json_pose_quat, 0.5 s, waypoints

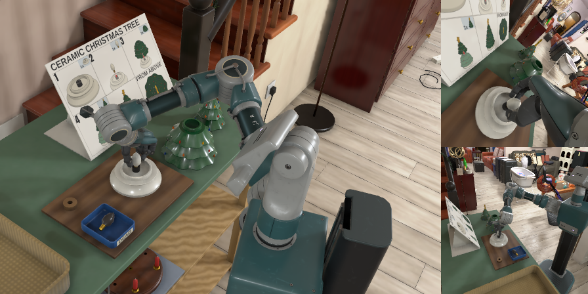R 451 -355 89, 0 0 -100, -32 -95 0, 27, tips 15 25 124, 24 67 126, 5 68 126, -10 43 56, -22 42 51. Camera 84 654 1075, 10 -75 -65, -97 -23 11
{"arm": {"position": [0.451, -0.355, 0.089], "rotation": [0.002, 0.987, -0.160, 0.001], "gripper": 0.027, "thumb": [0.015, 0.025, 0.124], "index": [0.024, 0.067, 0.126], "middle": [0.005, 0.068, 0.126], "ring": [-0.010, 0.043, 0.056], "little": [-0.022, 0.042, 0.051]}}

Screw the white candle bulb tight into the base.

{"arm": {"position": [0.451, -0.357, 0.089], "rotation": [0.004, 0.935, 0.355, -0.001], "gripper": 0.037, "thumb": [0.015, 0.021, 0.124], "index": [0.024, 0.072, 0.126], "middle": [0.007, 0.072, 0.126], "ring": [-0.010, 0.039, 0.064], "little": [-0.022, 0.040, 0.057]}}
